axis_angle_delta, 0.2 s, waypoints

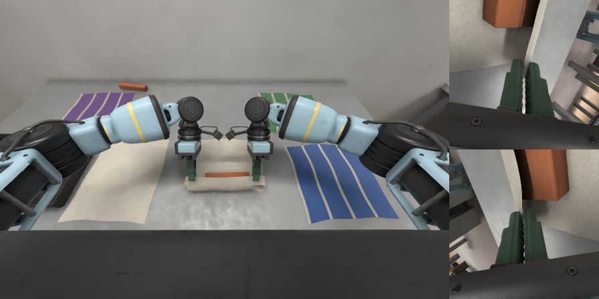R 399 -101 849, -64 0 -76, 76 0 -64, 4. L 399 103 850, -64 1 -77, -77 0 64, 5. Base. Head 0 55. Camera 181 0 1311, 57 0 -82, 0 -100 0

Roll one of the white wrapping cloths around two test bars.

right position: 0.0 0.0 0.0; gripper: 1.7
left position: 0.0 0.0 0.0; gripper: 1.7
base: 0.0 0.0 0.0
head: 0.1 0.0
